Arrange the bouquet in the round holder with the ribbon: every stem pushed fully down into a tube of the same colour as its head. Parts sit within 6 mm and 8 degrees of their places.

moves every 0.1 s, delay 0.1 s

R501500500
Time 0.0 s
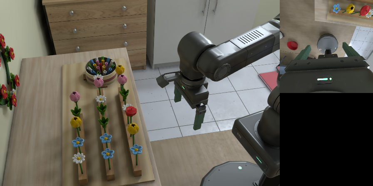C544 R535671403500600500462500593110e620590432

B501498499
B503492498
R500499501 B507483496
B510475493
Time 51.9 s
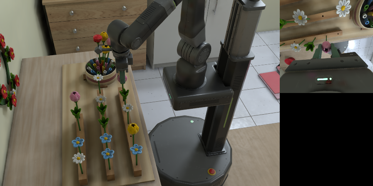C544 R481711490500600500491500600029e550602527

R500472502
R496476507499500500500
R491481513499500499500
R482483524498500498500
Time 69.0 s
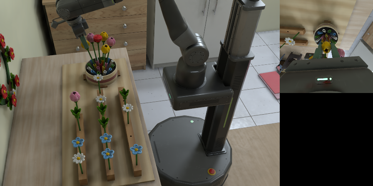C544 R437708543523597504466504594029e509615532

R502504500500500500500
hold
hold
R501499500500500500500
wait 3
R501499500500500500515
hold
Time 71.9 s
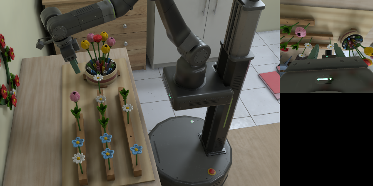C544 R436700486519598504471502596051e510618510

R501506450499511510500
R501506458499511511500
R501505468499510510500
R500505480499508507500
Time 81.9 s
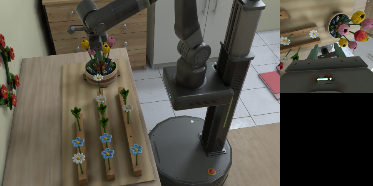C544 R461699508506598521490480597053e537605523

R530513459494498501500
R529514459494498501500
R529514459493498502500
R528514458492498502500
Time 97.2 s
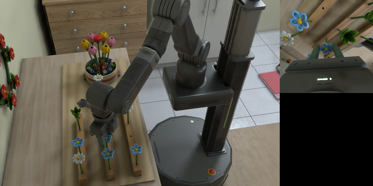C544 R469726419500600500542500591040e526625479

hold
hold
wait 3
R500499502
R500499503
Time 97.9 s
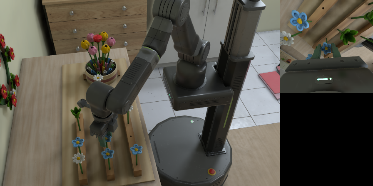C544 R469726419500600500542500591034e526625479

hold
hold
R501488502
R501477502
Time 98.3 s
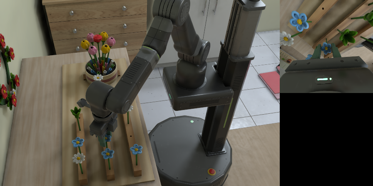C544 R469725419500600500542500591034e526624480

R501469502
R502467502
R506465506
R511463512
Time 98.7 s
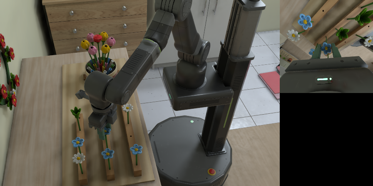C544 R469713420500600500542500591034e529620485

R516461521
R519461529
R520464536
R520469541
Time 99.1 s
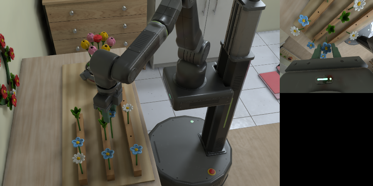C544 R476696429499600500542500591034e538611498

R518474545
R516479548
R515483550
R514487552
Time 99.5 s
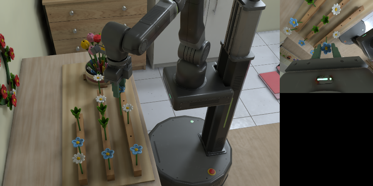C544 R483686449499600500542501591034e547604516

R511490553
R510493553
R508496554
R507499554
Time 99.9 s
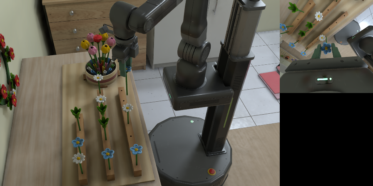C544 R488682471499600500542501591034e558601532

R505501554500499500500
R503503554499498501500
R501505554499497503500
R499507553498496504500
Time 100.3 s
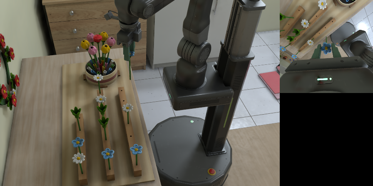C544 R490683495498600498540503592034e569601543

R498508553498494504500
R496509552497493504500
R494511552497493505500
R492512552497493506500
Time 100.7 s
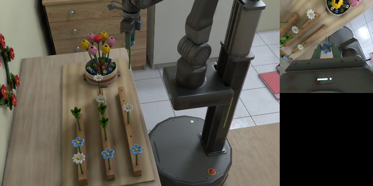C544 R489687517493599493532509594034e579602545

R491513551497492506500
R490514550496491507500
R488515550496491507500
R486516549496491507500
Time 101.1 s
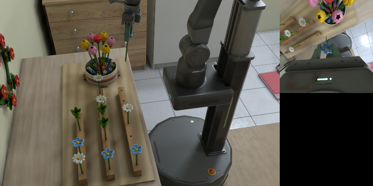C544 R485693539485598484519518597034e579602538

R483517548496490507500
R481518548495489508500
R480519546494488509500
R479520542494488510500
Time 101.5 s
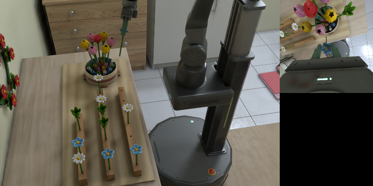C544 R478700559477594474501527596034e561601538

R480518533495488509500
R483515523496489508500
R489511512497492506500
R494507504498495504500
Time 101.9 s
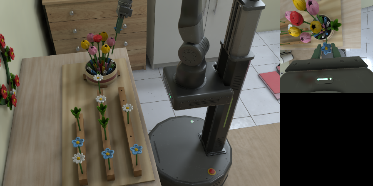C544 R470708572472588462481534592034e546602546

R498503499499498502500
hold
hold
hold
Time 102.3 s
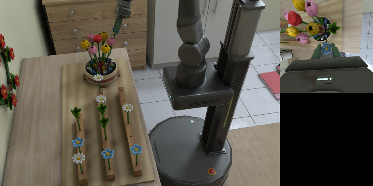C544 R469709572470587460478535591034e545603547

R500499500
hold
R500501498
R499503496
R498505495
